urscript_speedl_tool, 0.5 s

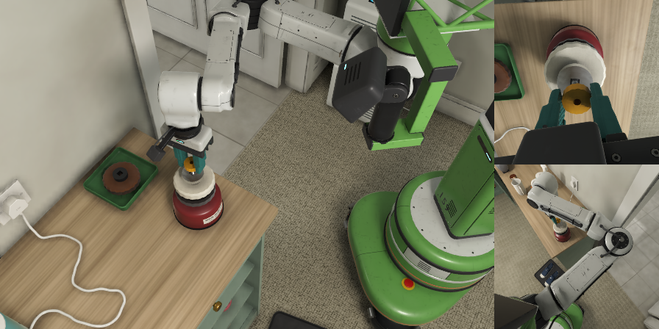R -123 873 607, 0 100 0, 90 0 -43, 33. Base. Camera 1080, 0 82 57, 100 0 0

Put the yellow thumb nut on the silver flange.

speedl(in_tool([0.001, -0.002, 0.013, -0.01, -0.01, -0.08]), a=5)
rq_move(254)
set_base([0.000, 0.000, 0.000])
